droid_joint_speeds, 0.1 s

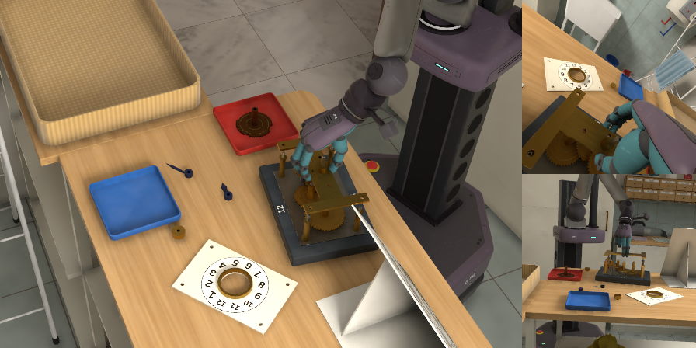R joints -8 32 15 105 -68 37 103, 568 106 128, 0 1 -100, 87 -49 0, 37, tips 15 19 124, 24 72 125, 7 72 126, -10 43 56, -22 42 51. Torso joints 694. Camera 1488 802 1363, -50 -46 -74, -71 70 4

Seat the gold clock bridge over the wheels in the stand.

[0.00, 0.00, 0.00, 0.00, 0.00, 0.00, 0.00, 0.76, 0.000, 0.000, 0.000, 0.000, 0.000, 0.000, 0.000, 0.000, 0.000, 0.000, 0.000, 0.000, 0.000, 0.000, 0.000, 0.000]
